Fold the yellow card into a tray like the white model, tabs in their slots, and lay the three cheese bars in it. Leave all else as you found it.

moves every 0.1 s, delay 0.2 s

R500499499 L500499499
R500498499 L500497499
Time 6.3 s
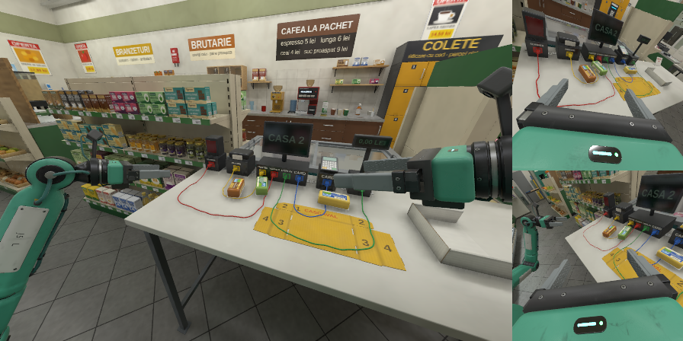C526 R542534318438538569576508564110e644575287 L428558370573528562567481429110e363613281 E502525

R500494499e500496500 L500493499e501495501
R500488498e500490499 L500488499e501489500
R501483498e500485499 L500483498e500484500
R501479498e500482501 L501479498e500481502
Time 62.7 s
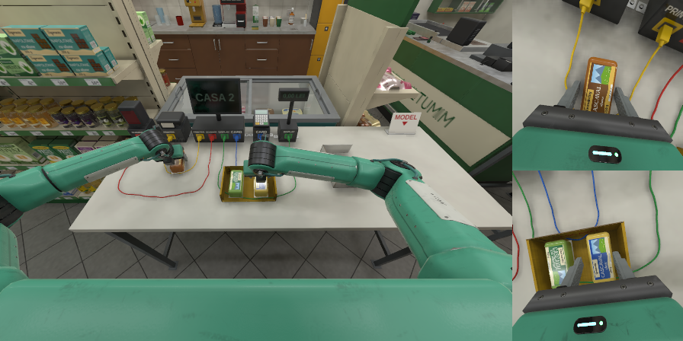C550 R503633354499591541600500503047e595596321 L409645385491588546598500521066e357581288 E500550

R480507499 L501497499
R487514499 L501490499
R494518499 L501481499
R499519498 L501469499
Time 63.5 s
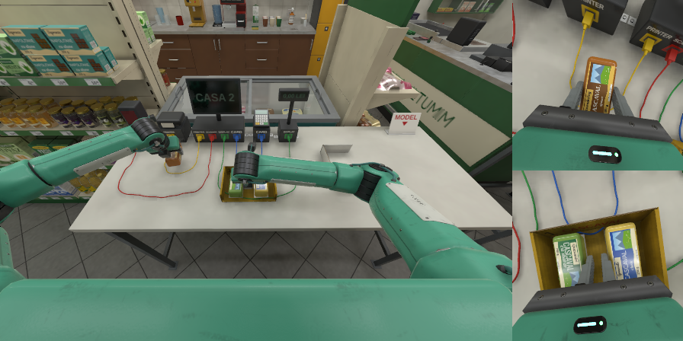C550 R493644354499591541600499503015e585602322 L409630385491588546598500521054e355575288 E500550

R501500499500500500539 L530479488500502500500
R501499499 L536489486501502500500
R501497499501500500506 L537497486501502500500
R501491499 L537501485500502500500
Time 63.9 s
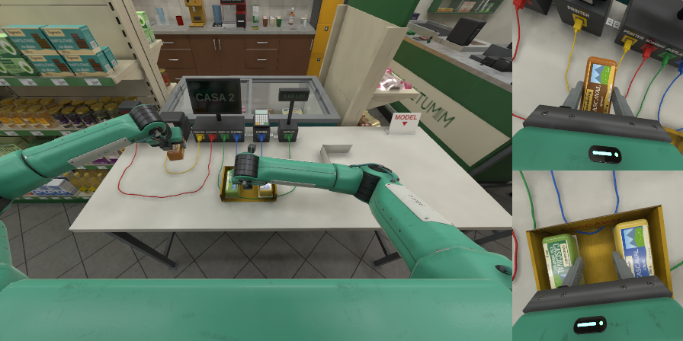C550 R493645354500591541600499503065e585602322 L419621381492588546598500519054e357573290 E500550

R501484499 L537501485500503500500e515504517
R501478499 L538500485500503500500e516503518
R501473498 L538500485500502500500e516503518
R505463498500500501500 L538500485500502500500e517505518
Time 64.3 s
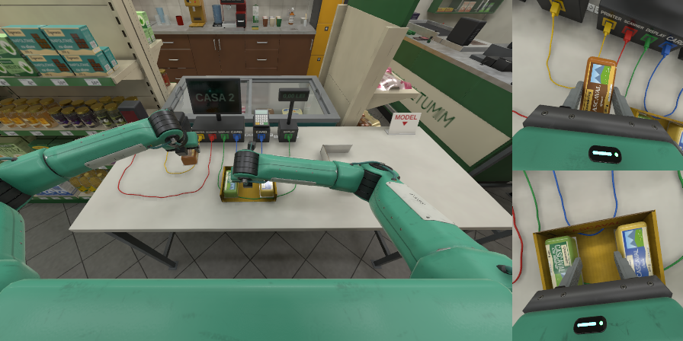C550 R493640354500591542600499503062e585600323 L434622375493588547599500515054e361575296 E500550

R512457496e512469510 L537500485500503500500
R533465491500500502500e535465503 L537501485
R553477486500500503528 L538501485500502500500
R564486483500500504500 L539500484500503500500
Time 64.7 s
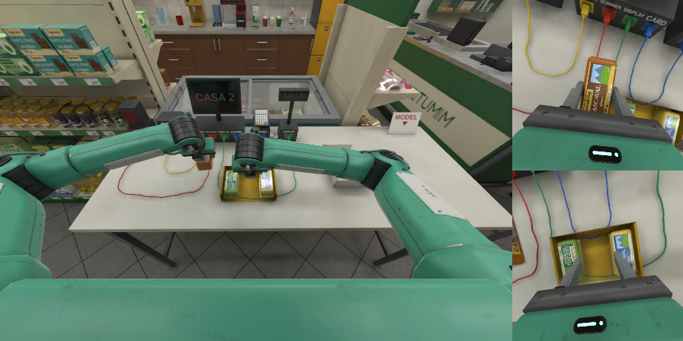C550 R497624352498591542600500503062e587592326 L451623369495588547599500512054e369577304 E500550

R567491483500500505500 L539500484
R566493483500500505500 L537501485500502500500
R565493483500500504500 L536501485500503500500
R558493484500500503500 L536501485
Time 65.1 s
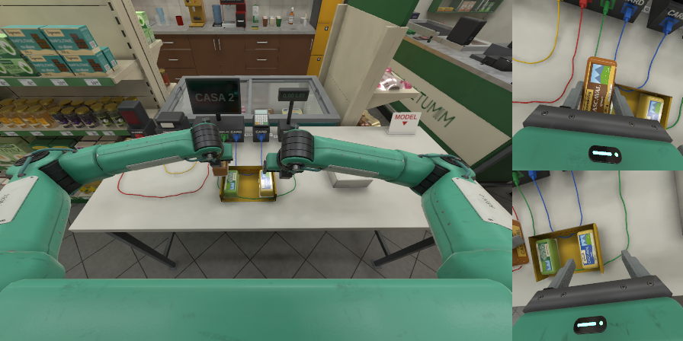C550 R523618346492590542600507503090e614586316 L467624363496588547600500509054e378580312 E500550

R550494486500500503500e549483450 L536501485500502500500
R539495490500500502500 L533500487500502500500
R528496492500500501500 L528500488500502500500
R513498496 L521501491
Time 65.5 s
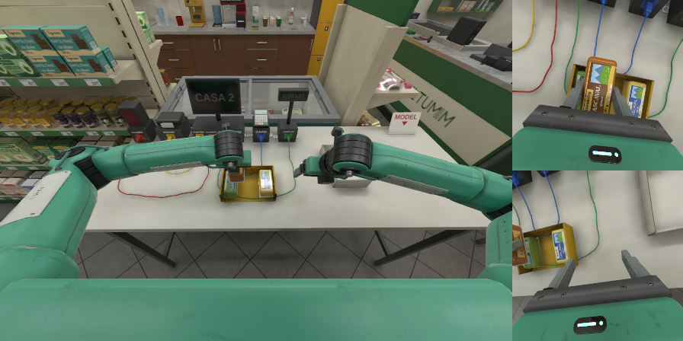C550 R549616340487589543599513503090e643579290 L484625357498588547600500505054e393584321 E500550

R503499499 L514500493501501500500
R499499499500500500500 L506499496
hold
hold
